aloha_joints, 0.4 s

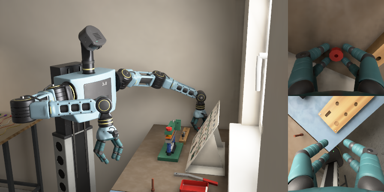R joints 103 69 -99 120 -94 87 -19, 443 -276 991, 16 -7 -98, -34 -94 1, 31, tips 19 -24 131, 19 24 131, -19 24 131, -19 -24 131. L joints 46 80 -72 49 -78 66 -162, 345 686 796, 0 0 -100, -60 -80 0, 27, tips 18 22 131, 19 -21 131, -19 -21 131, -19 22 131. Torso joints 693. Base. Camera 1299 -1157 1581, -59 77 -26, 80 60 -2
[0.796, 1.395, -1.255, 0.849, -1.358, 1.149, -2.822, 0.24, 0.018, 0.022, 0.131, 0.019, -0.021, 0.131, -0.019, -0.021, 0.131, -0.019, 0.022, 0.131, 1.798, 1.203, -1.730, 2.101, -1.641, 1.524, -0.326, 0.28, 0.019, -0.024, 0.131, 0.019, 0.024, 0.131, -0.019, 0.024, 0.131, -0.019, -0.024, 0.131, 0.693, 0.000, 0.000, 0.000]

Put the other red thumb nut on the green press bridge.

[0.796, 1.396, -1.255, 0.853, -1.359, 1.149, -2.819, 0.15, 0.018, 0.017, 0.131, 0.019, -0.016, 0.131, -0.019, -0.017, 0.131, -0.019, 0.016, 0.131, 1.798, 1.203, -1.730, 2.101, -1.641, 1.524, -0.326, 0.28, 0.019, -0.024, 0.131, 0.019, 0.024, 0.131, -0.019, 0.024, 0.131, -0.019, -0.024, 0.131, 0.693, 0.000, 0.000, 0.000]
